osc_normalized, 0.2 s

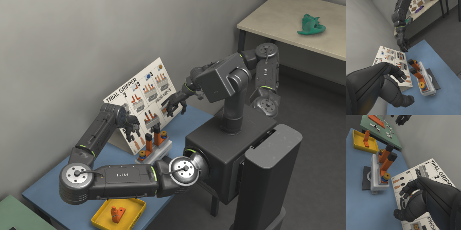R 455 -158 946, 0 0 -100, 58 82 0, 34, tips 12 16 104, 20 62 106, 5 63 106, -8 33 55, -18 32 50. L 404 133 1042, -3 0 -100, -46 89 1, 40, tips 13 -13 105, 20 -66 105, 5 -65 105, -8 -34 55, -18 -33 50. Base. Camera -456 753 2035, 55 -53 -65, -70 -71 -1

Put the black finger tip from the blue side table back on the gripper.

done
